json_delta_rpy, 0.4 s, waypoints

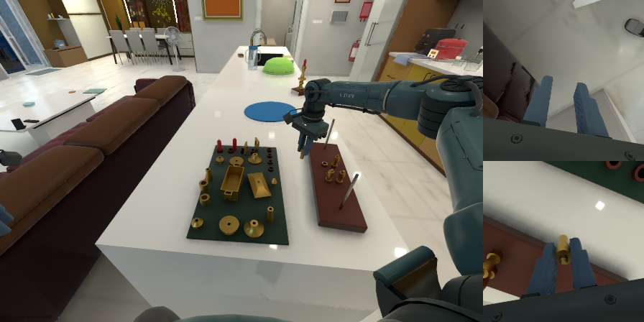R 546 -447 98, 0 1 -100, 99 13 0, 17. L 530 361 121, 0 1 -100, -97 -25 0, 27. Base. Head -22 38. Camera 109 -32 487, 73 -29 -62, -37 -93 0

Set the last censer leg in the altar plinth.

{"right": {"position": {"x": -37.5, "y": -70.8, "z": -1.6}, "rotation": {"roll": -0.2, "pitch": -0.1, "yaw": -11.5}, "grip": 0.00}, "left": {"position": {"x": 0.0, "y": 0.1, "z": -0.1}, "rotation": {"roll": 0.0, "pitch": -0.2, "yaw": 0.0}}, "base": {"forward": 0.0, "left": 0.1, "turn_left": 0.0}}
